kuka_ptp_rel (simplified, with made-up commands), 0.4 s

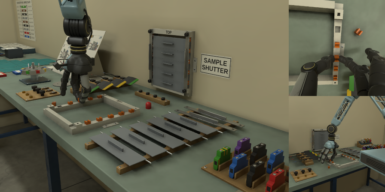R joints -10 34 25 123 -24 27 -47, 514 294 892, -2 6 -100, -18 98 6, 8, tips 0 -18 175, 30 94 177, 0 14 178, -30 95 176. Torso joints 523. Camera 214 -790 1225, 46 84 -29, 88 -48 0

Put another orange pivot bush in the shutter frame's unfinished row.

PTP_REL {A1 -0.13, A2 0.23, A3 -0.20, A4 0.02, A5 -0.17, A6 -0.25, A7 0.11}
GRIP(0.0)
